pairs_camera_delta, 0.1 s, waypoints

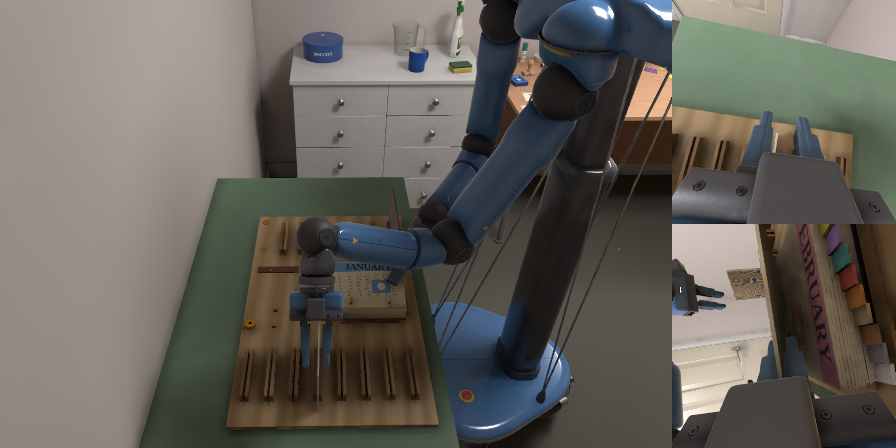R 137 137 1274, -52 71 -48, 0 55 83, 6. L -36 247 966, 0 100 -4, -100 0 -1, 26. Base. Camera 973, 0 -79 -62

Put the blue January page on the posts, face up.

R: position x=+4 y=-1 z=+1 rotation rx=+0.2 ry=+0.0 rz=+0.4 grip=+9 | L: position x=-2 y=-19 z=+90 | base forward=+0 left=+0 turn_left=+0.0
